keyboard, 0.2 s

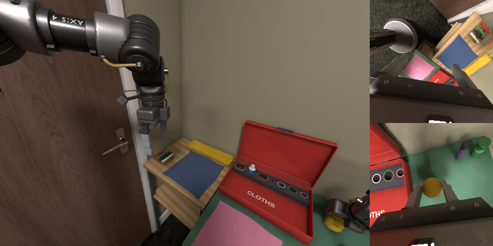R 577 541 301, 36 82 45, 78 0 -62, 48. L -90 248 374, 0 100 0, 22 0 98, 110. Base. Camera 611, 0 45 89, 100 0 0

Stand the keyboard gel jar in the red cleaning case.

R> a2 r36 w2 x5
